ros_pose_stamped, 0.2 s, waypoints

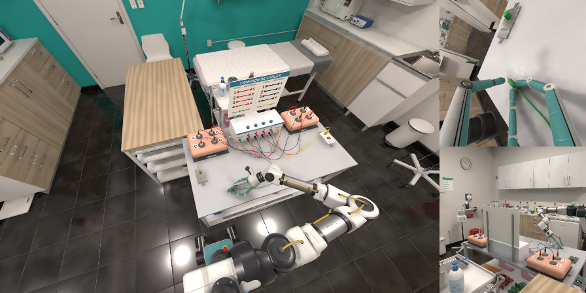R 396 -179 19, 5 77 -64, -5 -64 -77, 22, tips 0 -27 200, 11 7 200, -11 6 200. Base. Camera 143 -29 975, 53 -14 -84, -27 -96 0
pose: {position: {x: 0.3957, y: -0.1786, z: 0.0189}, orientation: {x: -0.905, y: 0.033, z: -0.013, w: 0.423}}
gripper: {position: 0.0224}
thumb: {thumb_x: 0.0000, thumb_y: -0.0268, thumb_z: 0.1997}
index: {index_x: 0.0114, index_y: 0.0068, index_z: 0.1996}
middle: {middle_x: -0.0111, middle_y: 0.0063, middle_z: 0.1996}
base: {forward: 0.0000, left: 0.0000, turn_left: 0.000}

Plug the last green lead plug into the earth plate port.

pose: {position: {x: 0.3952, y: -0.1781, z: 0.0149}, orientation: {x: -0.905, y: 0.034, z: -0.014, w: 0.423}}
gripper: {position: 0.0221}
thumb: {thumb_x: 0.0000, thumb_y: -0.0269, thumb_z: 0.1996}
index: {index_x: 0.0112, index_y: 0.0068, index_z: 0.1997}
middle: {middle_x: -0.0115, middle_y: 0.0063, middle_z: 0.1997}
